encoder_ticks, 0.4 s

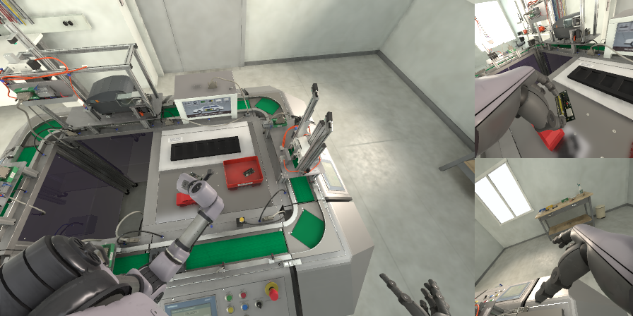R joints -28 32 127 -20 -43 123, 443 -377 299, 77 37 -51, 45 -89 3, 96, tips 15 -12 123, 26 105 124, 5 106 125, -16 106 122, -40 102 103. L joints -12 -3 104 -50 -86 113, 351 394 131, 33 20 -92, 28 -95 -11, 30, tips 15 -15 124, 23 -75 125, 5 -45 63, -12 -43 56, -28 -40 51. Torso joints 706. Base. Head 36 60. Camera 214 39 885, 41 29 -87, 59 -81 0
1731,2414,3495,1816,1557,3450,96,15,-12,123,26,105,124,5,106,125,-16,106,122,-40,102,103,1906,2019,3236,1482,1073,3337,30,15,-15,124,23,-75,125,5,-45,63,-12,-43,56,-28,-40,51,706,0,0,2048,2455,2730

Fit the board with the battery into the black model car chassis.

1730,2417,3495,1817,1557,3452,96,15,-12,123,26,105,124,5,106,125,-16,106,122,-40,102,103,1907,2018,3235,1480,1074,3338,15,17,-30,122,22,-60,122,5,-45,63,-12,-43,56,-27,-40,51,706,-29,-71,2178,2455,2730
